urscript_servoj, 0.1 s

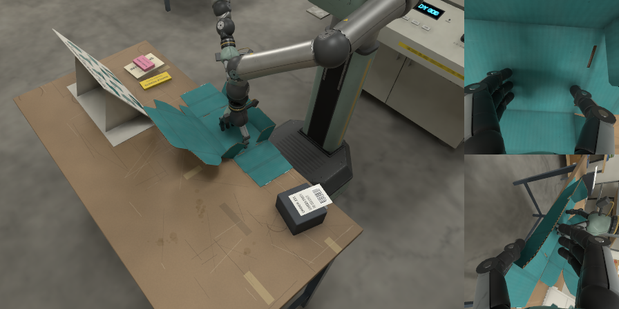R joints 64 69 -120 119 6 -2 53, 420 -144 64, 39 72 -57, 29 50 82, 55, tips 0 -37 145, 23 36 146, 0 36 146, -23 36 147. L joints 83 8 -114 69 -63 2 58, 561 42 19, 0 -1 -100, 9 100 -1, 96, tips 0 58 145, 23 -55 146, 0 -56 146, -23 -56 146. Torso joints 795. Base. Camera 1143 722 1053, -39 -47 -79, -78 63 1
servoj([1.1250, 1.2078, -2.0864, 2.0788, 0.1000, -0.0307, 0.9229]) # right
rq_move(143) # right
set_thumb([0.000, -0.037, 0.145]) # right
set_index([0.023, 0.036, 0.146]) # right
set_middle([0.000, 0.036, 0.146]) # right
set_ring([-0.023, 0.036, 0.147]) # right
servoj([1.4415, 0.1355, -1.9934, 1.2054, -1.1051, 0.0378, 1.0169]) # left
rq_move(61) # left
set_thumb([0.000, 0.058, 0.145]) # left
set_index([0.023, -0.055, 0.146]) # left
set_middle([0.000, -0.056, 0.146]) # left
set_ring([-0.023, -0.056, 0.146]) # left
set_torso([0.795])
set_base([0.000, 0.000, 0.0000])

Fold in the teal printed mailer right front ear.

servoj([1.1264, 1.2048, -2.0846, 2.0762, 0.0972, -0.0306, 0.9275]) # right
rq_move(141) # right
set_thumb([0.000, -0.038, 0.145]) # right
set_index([0.023, 0.036, 0.147]) # right
set_middle([0.000, 0.037, 0.147]) # right
servoj([1.4264, 0.1216, -2.0045, 1.1792, -1.0984, 0.0376, 1.0109]) # left
set_index([0.023, -0.057, 0.147]) # left
set_middle([0.000, -0.056, 0.147]) # left
set_ring([-0.023, -0.056, 0.147]) # left
set_base([0.000, 0.000, 0.0001])
